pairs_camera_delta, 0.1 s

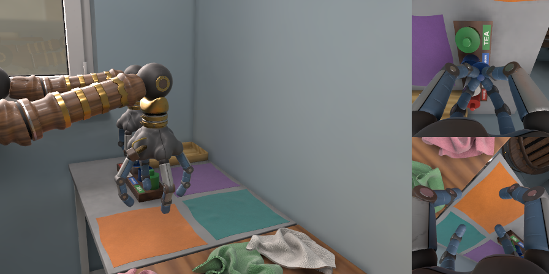R -124 144 881, -3 95 30, -46 -28 84, 110, tips 0 -65 179, 65 0 178, 0 65 178, -64 0 179. L -240 74 1242, -4 96 29, -30 27 -91, 12, tips 0 18 175, 16 0 175, 0 -14 174, -15 0 175. Base. Camera 1341, 3 -95 -30

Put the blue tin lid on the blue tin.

R: position x=+0 y=+0 z=+0 grip=+1 thumb thumb_x=+0 thumb_y=+0 thumb_z=+0 index index_x=+0 index_y=+0 index_z=+0 middle middle_x=+0 middle_y=+0 middle_z=+0 ring ring_x=+0 ring_y=+0 ring_z=+0 | L: position x=+17 y=+4 z=+12 rotation rx=+0.2 ry=+0.1 rz=-0.2 grip=-12 thumb thumb_x=+0 thumb_y=-7 thumb_z=-4 index index_x=-13 index_y=+0 index_z=-7 middle middle_x=+0 middle_y=+10 middle_z=-6 ring ring_x=+13 ring_y=+0 ring_z=-8
